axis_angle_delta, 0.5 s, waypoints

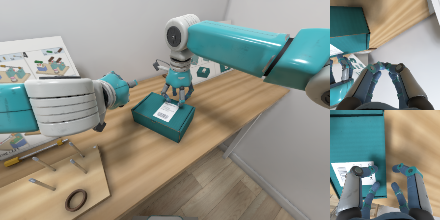R 510 -40 896, 8 -1 -100, 23 -97 3, 47, tips 0 -30 123, 30 0 123, 0 30 123, -26 0 122. L 468 131 967, 89 -2 -46, -17 91 -37, 14, tips 0 6 123, 5 0 123, 0 -21 123, -21 0 123. Base. Head 1 43. Camera 157 1 1169, 73 1 -68, 1 -100 0

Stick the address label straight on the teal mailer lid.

right position: -0.9 0.5 1.0; rotation: -0.09 1.00 0.02 0.6; gripper: 4.7; thumb: 0.0 0.0 0.1; index: 0.0 0.0 0.0; middle: 0.0 0.0 0.0; ring: -0.7 0.0 0.3
left position: 0.1 0.0 -0.1; rotation: -0.05 1.00 0.05 0.1; gripper: 0.0; thumb: 0.0 -1.1 -0.7; index: -1.7 0.0 -1.1; middle: 0.0 0.0 0.0; ring: 0.0 0.0 0.0
base: 0.0 0.0 0.0
head: -0.1 0.0
